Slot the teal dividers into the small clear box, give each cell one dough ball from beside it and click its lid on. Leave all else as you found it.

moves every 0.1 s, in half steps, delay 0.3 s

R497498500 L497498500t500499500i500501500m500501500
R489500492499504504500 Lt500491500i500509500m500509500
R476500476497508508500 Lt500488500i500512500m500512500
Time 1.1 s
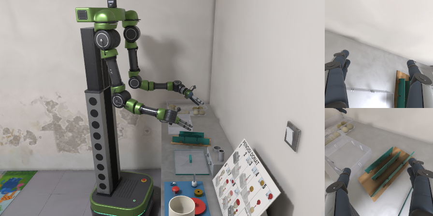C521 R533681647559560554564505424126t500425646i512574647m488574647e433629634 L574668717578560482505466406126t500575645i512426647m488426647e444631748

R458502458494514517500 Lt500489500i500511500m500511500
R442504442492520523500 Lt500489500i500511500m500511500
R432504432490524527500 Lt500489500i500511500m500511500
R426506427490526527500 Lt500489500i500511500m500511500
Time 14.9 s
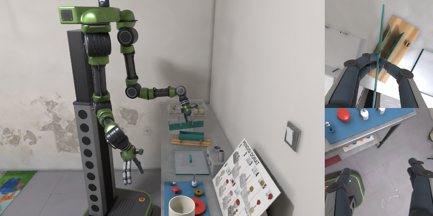C521 R464689512525591465462476410126t500425646i512574647m488574647e411629595 L546686664519597515530509405000t500506644i512492646m488492646e445631686

L480498568500456500500
L479498567503456500500
L479498569503456500500t500481490i500518491m500518491
L480498568503456500500
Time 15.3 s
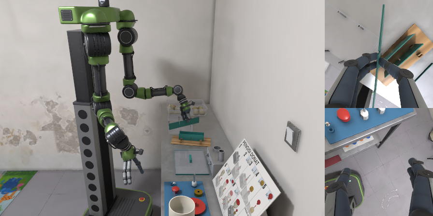C521 R464689512525591465462476410126t500425646i512574647m488574647e411629595 L543686675514597519553509416000t500506644i512492646m488492646e440631686

L480498568500456500500
L480498568500456500500
L480498568500456500500
L480498568501456501500
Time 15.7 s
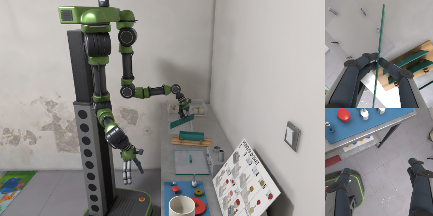C521 R464689512525591465462476410126t500425646i512574647m488574647e411629595 L540686687508597523573510432000t500506645i512492646m488492646e436631686

L480498568501456501500
L480498568501456501500
L479500569501458499500
L479500569501458499500
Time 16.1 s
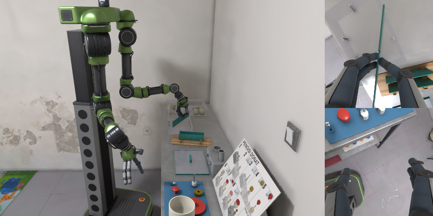C521 R464689512525591465462476411126t500425646i512574647m488574647e411629595 L537685698502597524588510453000t500506645i512492646m488492646e435630685

L479498569501458499500
L482498566501458501500
L483506557501462501500
L486516545501470501500
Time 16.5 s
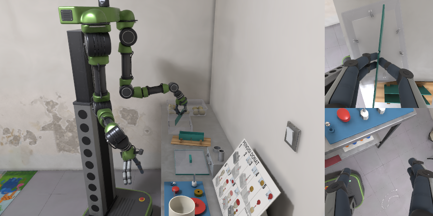C521 R464689512525591465462476410126t500425646i512574647m488574647e411629595 L533686710496597524597510476000t500506645i512492646m488492646e434630684

L492524528500482500500
L494522514
L497518506
L499510501
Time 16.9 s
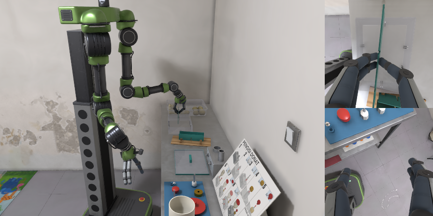C521 R464689512525591465462476411126t500425646i512574647m488574647e411629595 L531687719490597522599511496000t500506645i512492646m488492646e436631684

L499506499
L499502499
hold
hold
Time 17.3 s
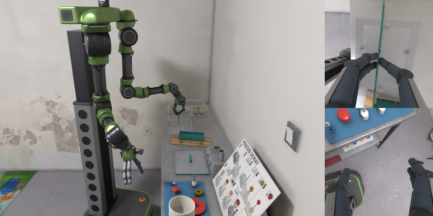C521 R464689512525591465462476411126t500425646i512574647m488574647e411629595 L531690720490597522599511498000t500506645i512492646m488492646e436631684

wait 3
L506502500497496500500
L514506500492494500500
L514510500
L508512500
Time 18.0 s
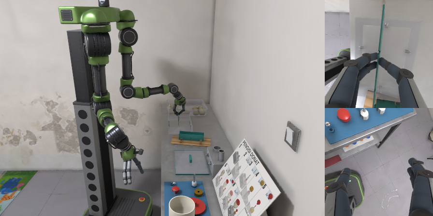C521 R464689512525591465462476411126t500425646i512574647m488574647e411629595 L531691720490597522599511499000t500506645i512492646m488492646e436631684

L500512506
L499506510
L499508510
L499512504
